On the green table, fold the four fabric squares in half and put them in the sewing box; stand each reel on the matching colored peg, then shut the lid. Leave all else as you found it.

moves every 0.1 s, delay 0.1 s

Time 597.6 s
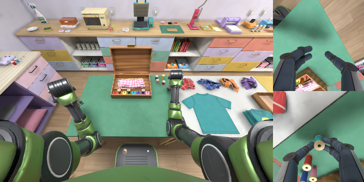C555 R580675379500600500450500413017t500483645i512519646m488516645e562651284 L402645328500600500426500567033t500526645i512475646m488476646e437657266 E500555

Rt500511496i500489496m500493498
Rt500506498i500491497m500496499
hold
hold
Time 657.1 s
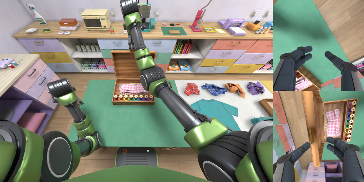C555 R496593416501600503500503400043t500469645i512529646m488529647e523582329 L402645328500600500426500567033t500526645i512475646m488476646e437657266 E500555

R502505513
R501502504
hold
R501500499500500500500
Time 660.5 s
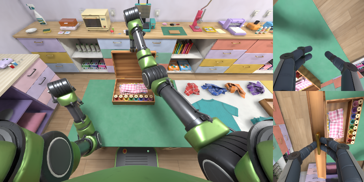C555 R497604419500600500500500400003t500490645i512510647m488510646e525587329 L402645328500600500426500567033t500526645i512475646m488476646e437657266 E500555

hold
hold
Rm500494498
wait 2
R501498495502500500500
R502497491503500500500
R502496484505500500500
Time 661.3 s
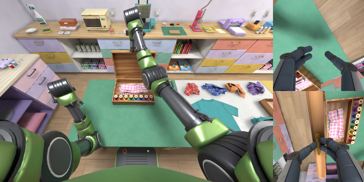C555 R497604418500600501500501400003t500490645i512510646m488510646e525588328 L402645328500600500426500567033t500526645i512475646m488476646e437657266 E500555

R501495477507500500500
R502495469509499500500
R502495464511499500500
R502497460512500500500
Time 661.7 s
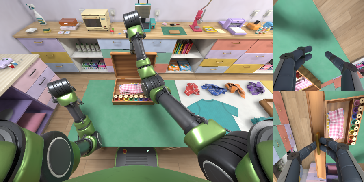C555 R497603408500599512500512401003t500490645i512510646m488510646e524604322 L402645327500600500426500567033t500526645i512475646m488476646e437657266 E500555

R502499457513500500500
R502501456514500500500
R503503456514500500500
R503505457513500500500
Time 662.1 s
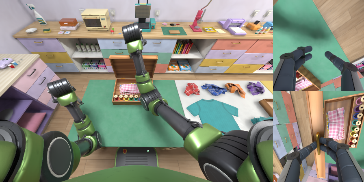C555 R497603393500595530500530405003t500490645i512510646m488510646e523622310 L402645328500600500426500567033t500526645i512475646m488476646e437657266 E500555

R503507459512500500500
R502508462512500500500
R503509466511500500500
R503508472509500500500
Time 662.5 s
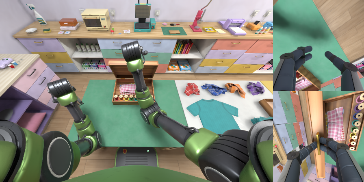C555 R497606381500590543500543410003t500490645i512510646m488510646e523632300 L402645328500600500426500567033t500526645i512475646m488476646e437656266 E500555

R503507478507500500500
R502504486
hold
hold
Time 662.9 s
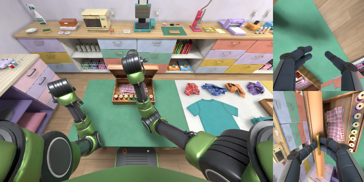C555 R497609374500587550500550413003t500490645i512510646m488510646e525640291 L402645328500600500426500567033t500526645i512475646m488476646e437657266 E500555

R502498500
hold
Rt500506497i500495498m500495498
R502499499501501500500t500502499i500498499m500498499
R502500498502501500500t500499500i500501500m500501500
R501502495503501500500t500498500i500502500m500502500
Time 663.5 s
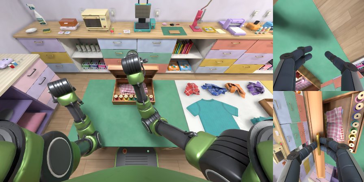C555 R498609374500586550500550414004t500490645i512511647m488510646e525640290 L402645328500600500426500567033t500526645i512475646m488476646e437657266 E500555

R501503493504500500500t500497500i500503500m500504500
R500505490505500500500t500496500i500504500m500504500
R500507488506500500500t500488500i500512500m500512500
R500507487506500500500t500483500i500516500m500516500
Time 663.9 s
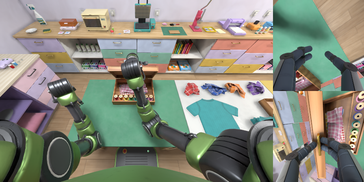C555 R497610372500584555500555416011t500486645i512514647m488514646e526643287 L402645328500600500426500567033t500526645i512475646m488476646e437657266 E500555

R501507487506500500500
R501508485506500500500t500491500
R501511482507500500500
R501512481508500500500
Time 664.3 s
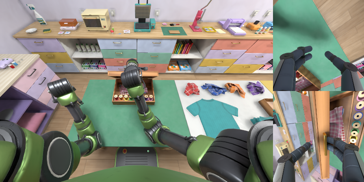C555 R497614366501578562500562422042t500470645i512529647m488529647e530649277 L402645328500600500426500567033t500526645i512475646m488476646e437657267 E500555

R500513481508500500500
R501515482507500500500
R501517482506500500500
R501519481505500500500
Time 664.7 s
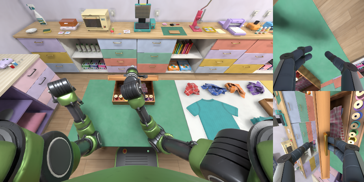C555 R497618361501573569500569427043t500469645i512530647m488530647e535654268 L402645328500600500426500567033t500526645i512475646m488476646e437657267 E500555

R500522479505500500500
R500525479505500500500
R501527479506500500500
R501528480506500500500
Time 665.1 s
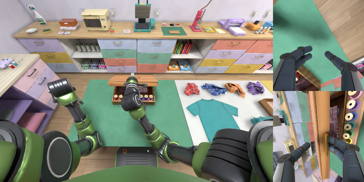C555 R497627354501568573500573432043t500469645i512530647m488530647e543658258 L402645328500600500426500567033t500526645i512475646m488476646e437657267 E500555

R501529482506500500500
R500530483506499501500
R500531485506499500500
R500531487505500500500
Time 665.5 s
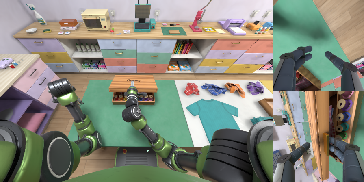C555 R497639347500562579500579438044t500469645i512530647m488530647e556660245 L402645328500600500426500567033t500526645i512475646m488476646e437657267 E500555

R500530488505500500500
R500529490505500500500
R500528492505500500500
R501525494505500500500
